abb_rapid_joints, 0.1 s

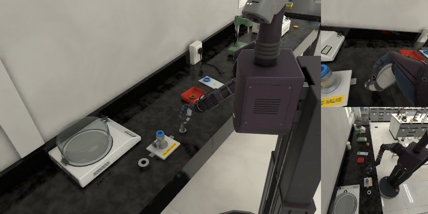R joints -31 53 -14 119 -15 -54 130, 346 -322 103, 47 27 -84, 49 -87 -1, 28, tips 13 11 104, 13 68 105, 5 37 63, -8 34 55, -18 33 50. Torso joints 840. Base. Camera 181 689 970, 21 -77 -60, -98 -18 -10
MoveAbsJ [-30.6,53.2,-13.6,119.4,-15.0,-54.1,129.7], vmax, fine, tool0;
g_MoveTo 28.4;
Set_thumb [12.9,11.1,104.3];
Set_index [13.0,67.7,105.3];
Set_middle [5.3,36.6,62.6];
Set_ring [-8.2,33.9,55.4];
Set_little [-18.2,32.6,50.1];
Set_torso [839.8];
Set_base [0.0,0.0,0.0];

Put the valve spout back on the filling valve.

MoveAbsJ [-32.0,53.3,-12.9,118.6,-15.9,-52.8,130.5], vmax, fine, tool0;
g_MoveTo 28.7;
Set_thumb [13.0,10.9,104.3];
Set_index [13.0,67.8,105.3];
Set_middle [5.4,36.6,63.1];
Set_ring [-9.0,34.0,55.5];
Set_little [-18.0,32.7,50.1];
Set_base [-0.1,0.0,0.0];
